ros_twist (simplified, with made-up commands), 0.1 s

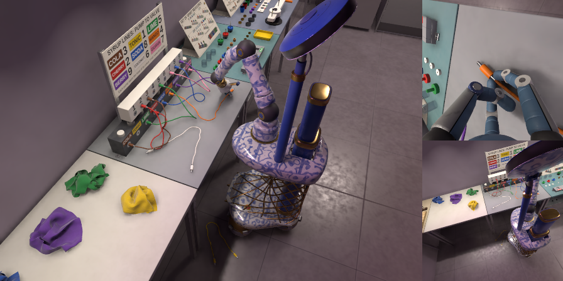R 382 -301 869, -14 -57 -81, 18 79 -59, 17, tips 0 27 100, 10 5 146, -10 3 146. Base. Camera -143 1226 2169, 27 -62 -74, -92 -39 -1

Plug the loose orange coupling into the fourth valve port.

twist: {linear: {x: 0.006, y: 0.031, z: 0.115}, angular: {x: 0.00, y: 0.01, z: 0.18}}
gripper: {position: 0.002}
thumb: {thumb_x: 0.000, thumb_y: 0.000, thumb_z: 0.000}
index: {index_x: 0.000, index_y: 0.000, index_z: 0.000}
middle: {middle_x: 0.000, middle_y: 0.000, middle_z: 0.000}
cmd_vel: {linear: {x: 0.000, y: 0.000}, angular: {z: 0.00}}
